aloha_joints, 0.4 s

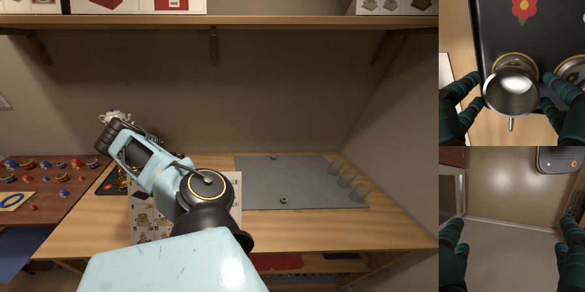R joints 25 128 -16 102 -54 95 90, 329 -478 1209, 0 0 -100, 0 100 0, 112, tips 19 -66 131, 19 66 131, -19 66 131, -19 -66 131. L joints 77 135 -131 66 -55 57 -7, -120 668 853, -2 -11 -99, 19 98 -11, 72, tips 19 44 131, 19 -44 131, -19 -44 131, -19 44 131. Torso joints 742. Base. Head 78 36. Camera 68 86 1458, 17 79 -59, 98 -21 0
[1.352, 2.361, -2.294, 1.143, -0.959, 1.002, -0.119, 0.64, 0.019, 0.044, 0.131, 0.019, -0.044, 0.131, -0.019, -0.044, 0.131, -0.019, 0.044, 0.131, 0.430, 2.228, -0.277, 1.788, -0.941, 1.651, 1.579, 1.00, 0.019, -0.066, 0.131, 0.019, 0.066, 0.131, -0.019, 0.066, 0.131, -0.019, -0.066, 0.131, 0.742, 0.000, 0.000, 0.000, 1.362, 0.625]

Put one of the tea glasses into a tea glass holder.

[1.202, 2.378, -2.174, 1.276, -0.978, 1.002, -0.085, 0.64, 0.019, 0.045, 0.131, 0.019, -0.044, 0.131, -0.019, -0.044, 0.131, -0.019, 0.045, 0.131, 0.428, 2.228, -0.275, 1.787, -0.941, 1.651, 1.580, 1.00, 0.019, -0.066, 0.131, 0.019, 0.066, 0.131, -0.019, 0.066, 0.131, -0.019, -0.066, 0.131, 0.742, 0.000, 0.000, 0.000, 1.361, 0.625]
